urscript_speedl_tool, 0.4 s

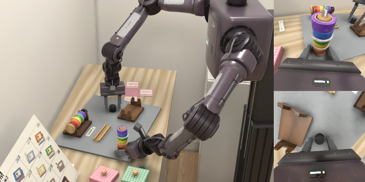R -104 1137 1799, 0 100 0, -99 0 -15, 48. L -49 1144 1488, -68 50 53, 62 0 79, 58. Base. Camera 1171, 0 50 86, 100 -1 0

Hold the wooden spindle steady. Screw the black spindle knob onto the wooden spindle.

speedl(in_tool([-0.001, -0.001, -0.001, 0.00, 0.00, 0.00]), a=5) # right
rq_move(199) # right
speedl(in_tool([-0.001, 0.000, 0.002, -0.02, 0.00, 0.01]), a=5) # left
rq_move(171) # left
set_base([0.000, 0.000, 0.000])
